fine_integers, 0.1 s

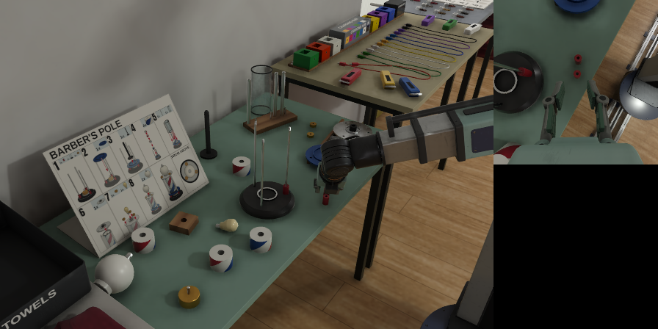R 228 -533 85, -49 -29 -83, -50 87 0, 40. Base. Camera 1225 -81 893, -67 -49 -56, -59 80 0
22778,-53257,8515,6616,-24675,2097,3999,0,0,0

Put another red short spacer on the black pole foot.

22463,-53155,7882,6595,-24686,2075,4001,-16,-5,0
